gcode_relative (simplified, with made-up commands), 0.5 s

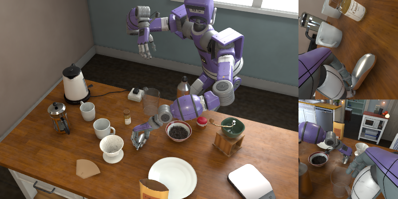R 411 -11 301, -26 34 -91, 79 61 0, 60, tips 15 9 124, 21 84 126, 4 85 126, -12 84 122. L 671 303 18, 38 31 -87, -62 78 1, 3, tips 15 -37 124, 20 -55 126, 4 -55 125, -12 -49 122. Camera 1068 1094 1121, -37 -64 -67, -86 50 -1

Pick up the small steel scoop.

T1 G91 G1 X0.0 Y0.0 Z0.0 A0.0 B0.0 C0.0 S59.7
T2 G91 G1 X0.1 Y1.2 Z0.8 A0.1 B2.2 C0.2 S5.3
T2 M100 (thumb) -2.0 11.3 3.3
T2 M100 (index) 0.5 -12.3 4.2
T2 M100 (middle) 0.0 -3.8 0.8
T2 M100 (ring) 0.0 -1.6 0.0
